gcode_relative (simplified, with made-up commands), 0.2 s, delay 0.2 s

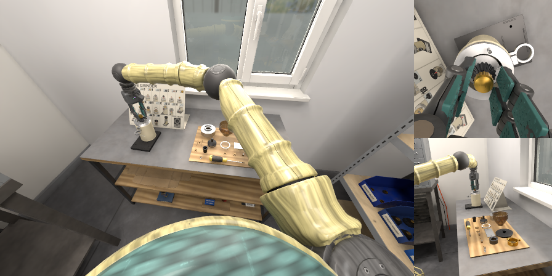R 881 184 197, 0 0 -100, -48 87 0, 31. Camera 130 -21 665, 69 -18 -70, -26 -97 0

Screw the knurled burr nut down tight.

G91 G1 X0.4 Y-0.1 Z0.5 A0.0 B0.0 C0.0 S15.2
